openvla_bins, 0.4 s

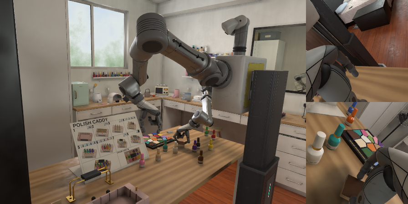R 200 287 1430, -6 98 19, -95 -12 29, 23, tips 15 23 122, 18 77 124, 7 47 72, -11 45 64. L -10 134 965, -1 98 19, -100 -3 8, 33, tips 13 -17 134, 17 -85 136, 7 -47 80, -11 -43 71. Base. Camera 579, 3 -98 -19

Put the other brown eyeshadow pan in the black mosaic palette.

76 96 135 127 150 132 22 128 131 128 128 125 127 128 129 125 128 129 125 128 128 128 128 128 128 83 128 128 128 128 128 128 128 128 128 128 128 128 128 128 128
